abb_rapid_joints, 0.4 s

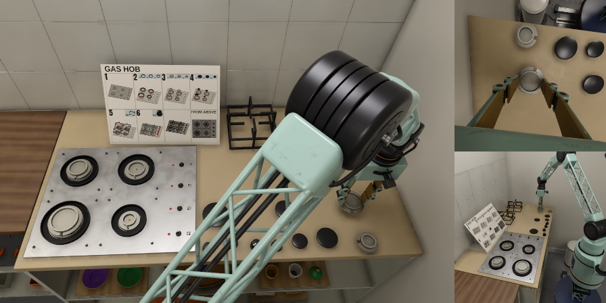R joints 51 44 91 0 45 -51, 569 -661 64, 1 -1 -100, 0 100 -1, 65. Torso joints 101. Camera 30 -201 1005, 61 -4 -79, -3 -100 3
MoveAbsJ [50.9,43.7,90.7,0.2,45.0,-51.1], vmax, fine, tool0;
g_MoveTo 65.4;
Set_torso [101.0];

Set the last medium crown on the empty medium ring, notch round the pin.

MoveAbsJ [44.0,38.1,99.8,-0.2,42.0,-45.7], vmax, fine, tool0;
g_MoveTo 60.6;
